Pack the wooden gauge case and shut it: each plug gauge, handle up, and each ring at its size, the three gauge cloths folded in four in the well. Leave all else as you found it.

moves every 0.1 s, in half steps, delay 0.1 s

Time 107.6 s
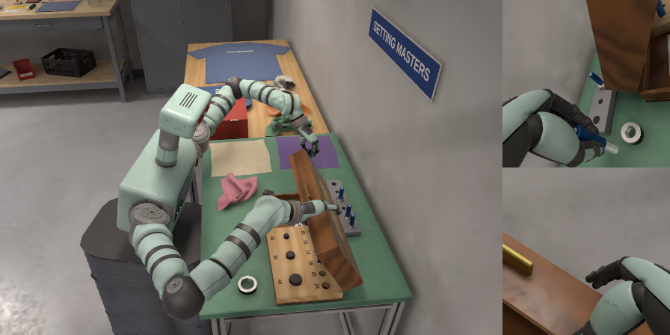C537 R542698451534586538591460510080t514492604i517588605m503590605e458685379 L540719557501600500420500560006t513469605i518449606m504452605e468680623

R544496504496500511500e542490529 L453498492498502502500
R542498503498500511500t499499500e540488532 L454500488
R540500503498502511500t500497500 L454500486
R540502503496502511500t500497500 L455498484500498500500
R540506503496502511500 L456500479500496500500t501480492m500506497
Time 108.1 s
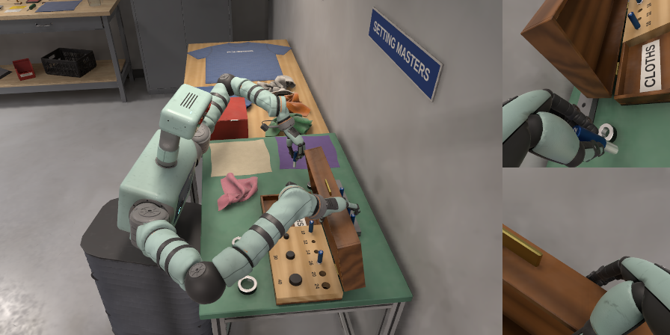C537 R553698452524590536595471511080t513492604i517588605m503590605e467683385 L529720554500600500421500561006t513469605i518449606m504452605e462678625

R540508503498502509500t500499500 L459500474
R538512504498500509500 L463500472500498502500
R533512503498500509500 L472500467500496500500
R527510502497502507500 L487498462500494500500
R516508500499502504500i501500500 L498498453500494500500
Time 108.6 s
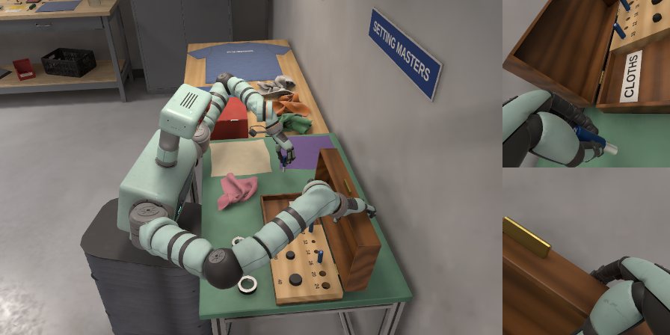C537 R565701454513593533598482511080t513490603i517590604m503590605e477682396 L519721546500600500418500558006t512469605i517449606m503452605e465678624

R510506500i501499500 L499500443498492500500e567508468
R504504499500500500500 L499500433498490500500
L500500426500492500500
L501500424500494500500
L504500425
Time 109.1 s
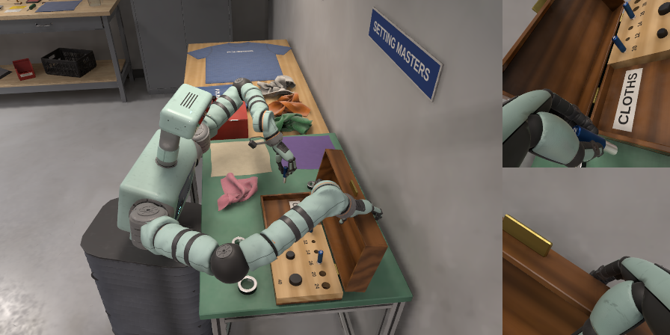C537 R568702454512594533598484511080t513490603i518590604m503590605e479683397 L520722528499600500414499551006t512469605i517449606m503452605e485680612

L505500425
Ri499499500 L505498425
L505498423
L505500425
L505498425
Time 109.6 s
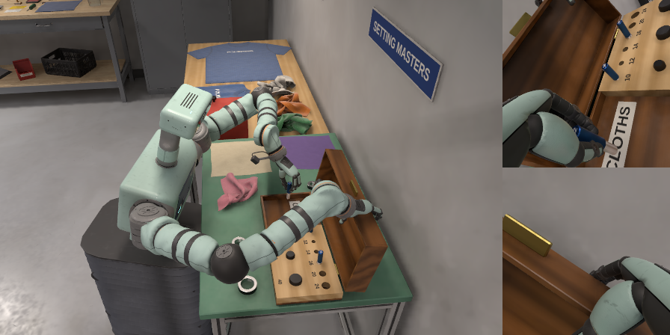C537 R568702454512594533598484511080t513490603i518589604m503590605e479683397 L522722509499600500414499550006t512469605i517449606m503452605e499680596

Ri500498500 L505498425
L507498424
L507500424
Ri499499500 L508500426
Ri499499500 L511500432
